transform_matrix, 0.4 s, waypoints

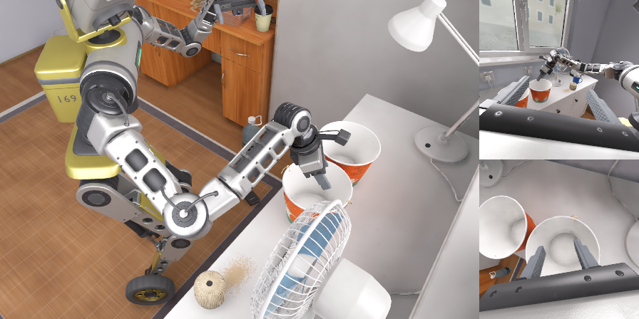R 550 -308 185, 48 -3 -88, -17 -98 -6, 56. L 395 118 393, 7 -100 -7, -99 -6 -11, 110. Camera 274 -846 858, 8 67 -74, 99 -12 0
right matrix: 0.860 -0.169 0.481 0.550 -0.177 -0.984 -0.029 -0.308 0.478 -0.060 -0.876 0.185; gripper: 0.056
left matrix: -0.102 -0.992 0.070 0.395 -0.076 -0.062 -0.995 0.118 0.992 -0.107 -0.069 0.393; gripper: 0.110

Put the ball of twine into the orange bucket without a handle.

right matrix: 0.846 -0.281 0.453 0.461 -0.269 -0.959 -0.090 -0.355 0.460 -0.046 -0.887 0.178; gripper: 0.070
left matrix: -0.102 -0.992 0.071 0.395 -0.077 -0.063 -0.995 0.118 0.992 -0.107 -0.070 0.393
